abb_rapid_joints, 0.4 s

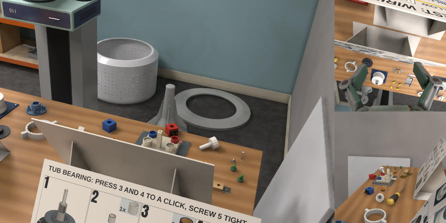R joints -6 100 198 228 3 -98 172, 927 100 303, 4 6 -100, 25 -97 -5, 96. Torso joints 663. Base. Camera 1579 1023 752, -83 -21 -51, -29 95 8
MoveAbsJ [-5.7,100.2,198.5,228.5,3.2,-97.8,171.7], vmax, fine, tool0;
g_MoveTo 96.0;
Set_torso [663.1];
Set_base [0.0,0.0,0.0];

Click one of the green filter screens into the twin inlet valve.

MoveAbsJ [-5.8,100.2,198.6,228.6,3.1,-97.8,171.8], vmax, fine, tool0;
Set_base [0.0,7.7,0.0];
